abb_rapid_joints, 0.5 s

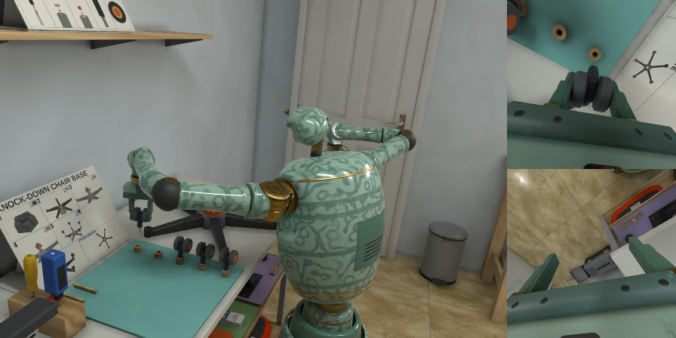R joints 61 113 -37 133 141 -105 61, 328 -428 161, 0 -1 -100, 0 100 -1, 110. L joints 123 65 -104 89 134 -116 13, 538 438 130, -4 5 -100, 76 65 1, 50. Torso joints 189. Base. Camera -636 1159 791, 64 -70 -32, -72 -69 7
T_ROB_R: MoveAbsJ [60.7,113.0,-36.6,133.3,141.5,-104.8,60.6], vmax, fine, tool0;
T_ROB_R: g_MoveTo 110.0;
T_ROB_L: MoveAbsJ [123.2,65.1,-104.3,89.0,134.1,-116.4,12.5], vmax, fine, tool0;
T_ROB_L: g_MoveTo 49.8;
Set_torso [188.8];
Set_base [0.0,0.0,0.0];

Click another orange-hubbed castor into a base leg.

T_ROB_R: MoveAbsJ [60.8,113.1,-36.5,133.3,141.7,-104.9,60.6], vmax, fine, tool0;
T_ROB_L: MoveAbsJ [131.0,58.2,-113.0,82.4,140.5,-114.2,50.1], vmax, fine, tool0;
T_ROB_L: g_MoveTo 39.9;
Set_base [-0.1,0.1,0.0];
